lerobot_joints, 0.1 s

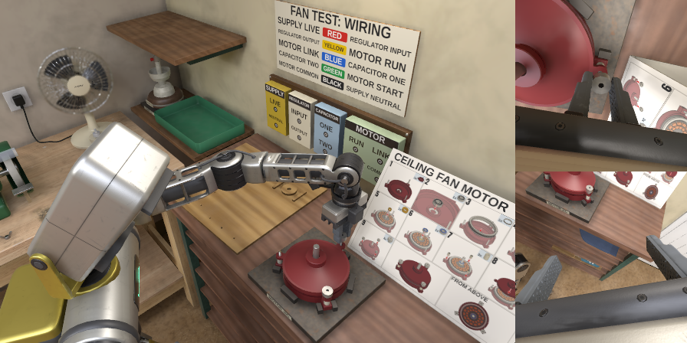R joints 102 114 -50 144 -52 68 -26, 269 -259 263, 66 46 -59, 74 -52 42, 110. L joints 96 9 -85 43 -91 99 149, 592 107 102, 0 0 -100, 91 41 0, 23. Torso joints 359. Base. Camera 267 -515 831, 15 78 -60, 97 -24 -7
{"right_j1.pos": 102.3, "right_j2.pos": 113.8, "right_j3.pos": -49.8, "right_j4.pos": 143.9, "right_j5.pos": -52.0, "right_j6.pos": 68.5, "right_j7.pos": -26.1, "right_grip.pos": 100, "left_j1.pos": 96.3, "left_j2.pos": 9.3, "left_j3.pos": -84.8, "left_j4.pos": 43.3, "left_j5.pos": -90.5, "left_j6.pos": 98.7, "left_j7.pos": 148.6, "left_grip.pos": 21, "t1.pos": 358.7, "forward.pos": 0.0, "left.pos": 0.0, "turn_left.pos": 0.0}

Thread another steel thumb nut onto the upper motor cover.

{"right_j1.pos": 102.3, "right_j2.pos": 113.8, "right_j3.pos": -49.8, "right_j4.pos": 143.9, "right_j5.pos": -52.0, "right_j6.pos": 68.5, "right_j7.pos": -26.0, "right_grip.pos": 100, "left_j1.pos": 95.4, "left_j2.pos": 9.6, "left_j3.pos": -85.1, "left_j4.pos": 44.1, "left_j5.pos": -90.8, "left_j6.pos": 97.9, "left_j7.pos": 148.9, "left_grip.pos": 0, "t1.pos": 358.7, "forward.pos": 0.0, "left.pos": 0.0, "turn_left.pos": 0.0}
